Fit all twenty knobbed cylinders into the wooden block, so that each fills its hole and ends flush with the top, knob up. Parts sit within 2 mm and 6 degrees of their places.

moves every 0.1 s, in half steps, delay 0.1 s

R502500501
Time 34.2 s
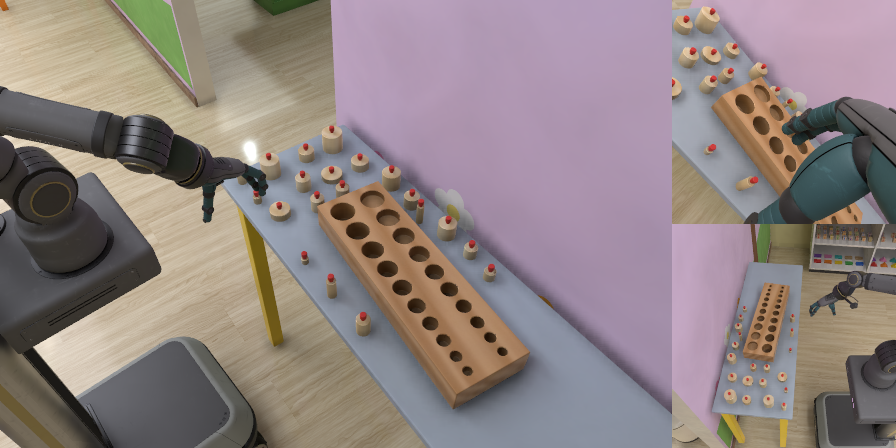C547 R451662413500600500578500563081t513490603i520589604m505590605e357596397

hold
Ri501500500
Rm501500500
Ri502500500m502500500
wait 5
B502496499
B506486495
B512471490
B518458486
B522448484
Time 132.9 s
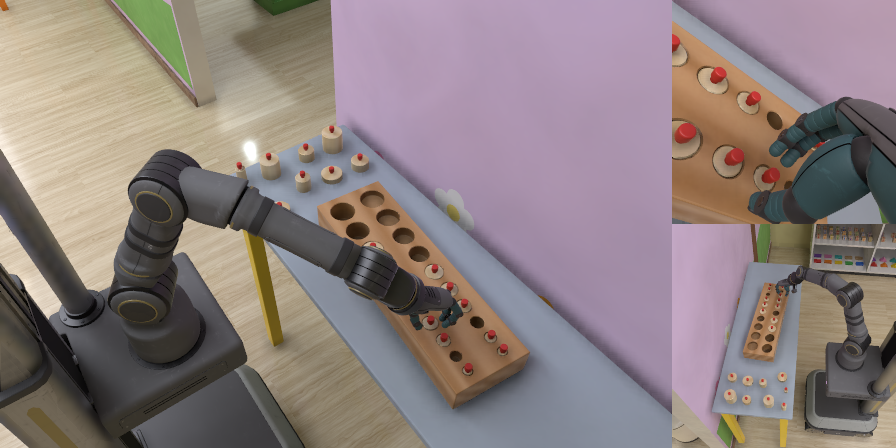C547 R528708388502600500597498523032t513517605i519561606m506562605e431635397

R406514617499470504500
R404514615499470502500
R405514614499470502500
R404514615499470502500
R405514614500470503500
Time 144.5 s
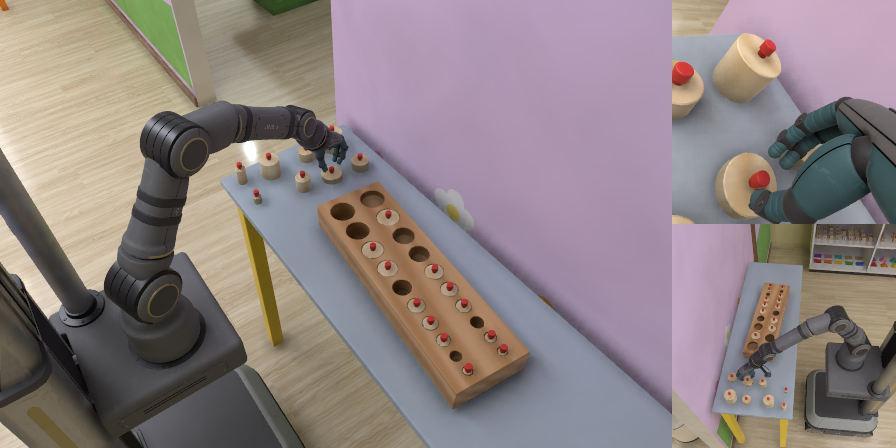C547 R487724505500600500566500575025t513520604i520557605m505558605e430642427

R500520500t500504500i500495500m500495500
R501510498i500495500m500495500
Rt500504500i500495500m500495500
Rt500504500i500495500m500495500
Rt500504500i500495500m500495500
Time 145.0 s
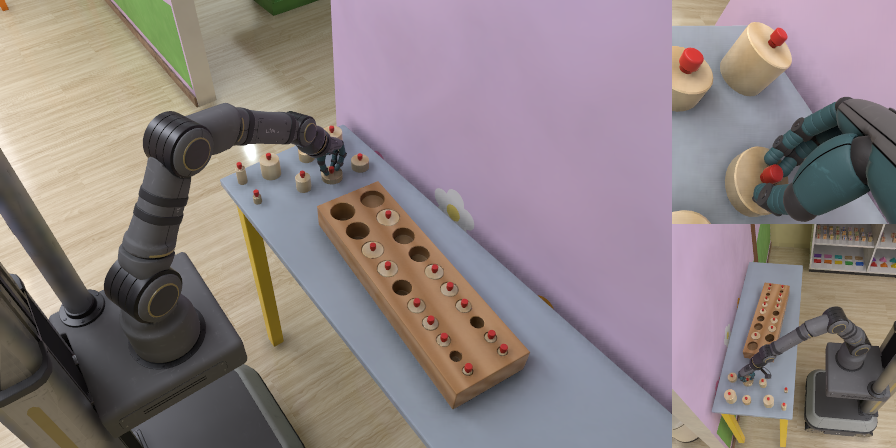C547 R487727505500600500566500575013t513525604i520550606m505550605e430643428

Rt500504500i500494500m500495500
Rt500504500i500494500m500495500
Rt500501500i500498500m500499500
R501496498501500498500t500504499i499498499m500498499
R501480498503500497500m500499498
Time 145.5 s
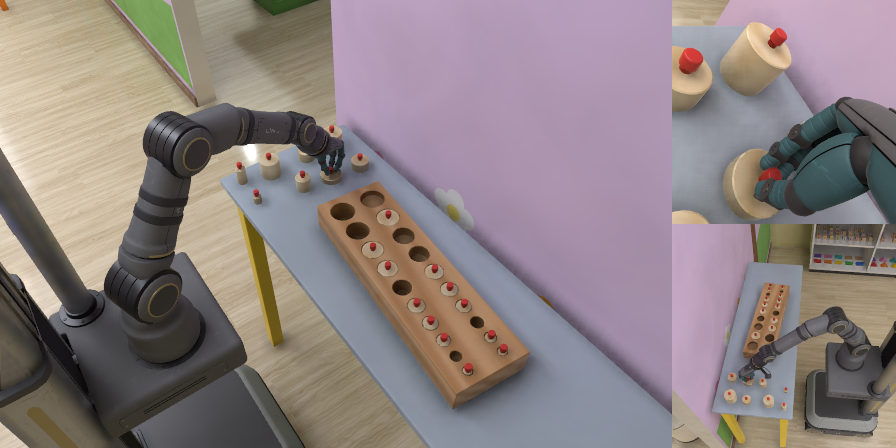C547 R487727505500600500566500575007t513526605i520546606m506547606e430643428

R503460493505500494500
R514432476506502492500
R528414453506506492500
R546412427506510492500
R561420405506512492500
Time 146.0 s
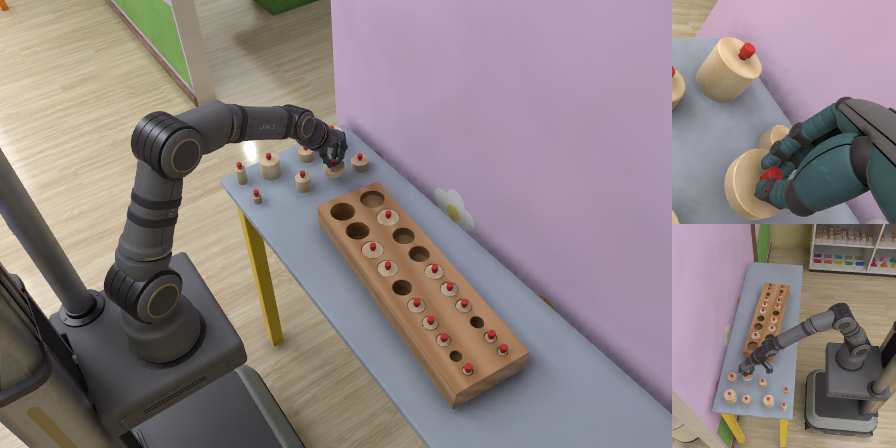C547 R490715499504600504568494573007t513527605i520547606m506547605e427638421

R571436390506512492500
R576450384508514493500
R576466384508514493500
R571480390508512493500
R557502410508510493500
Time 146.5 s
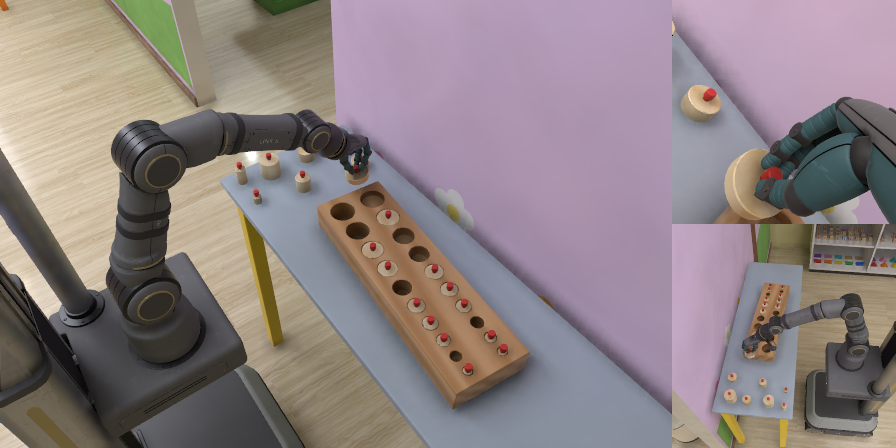C547 R504705478510599508574487566007t513527605i520547606m506547605e424634409

R542520436506508492500
R525522463
R511516483
hold
hold
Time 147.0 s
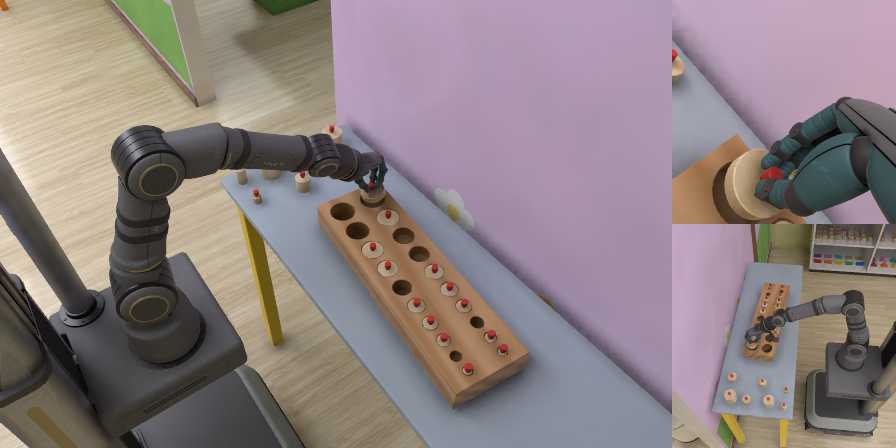C547 R509708469514599511575483563007t513527605i520547606m506547605e425634407

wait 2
R501500498
R501500498502500501500
R503506500502500507500
R506512502506498512500
R506518502506498512500
